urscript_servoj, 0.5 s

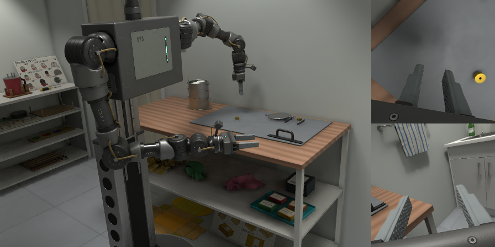R joints -1 -5 -46 92 9 -4 -5, 476 137 931, 80 61 0, 61 -80 0, 64. L joints 77 114 -112 77 -55 14 -91, 75 794 930, 5 1 -100, 54 -84 2, 28. Torso joints 826. Base. Camera 1043 -1015 1438, -58 75 -32, 80 59 -7
servoj([-0.0127, -0.0871, -0.8036, 1.6037, 0.1543, -0.0734, -0.0793]) # right
rq_move(107) # right
servoj([1.3441, 1.9918, -1.9586, 1.3407, -0.9578, 0.2400, -1.5969]) # left
rq_move(190) # left
set_torso([0.826])
set_base([0.000, 0.000, 0.0000])

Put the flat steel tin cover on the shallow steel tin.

servoj([-0.0137, -0.0867, -0.8043, 1.6080, 0.1547, -0.0753, -0.0804]) # right
servoj([1.3518, 1.6567, -2.1861, 1.1484, -0.7148, 0.3521, -1.5650]) # left
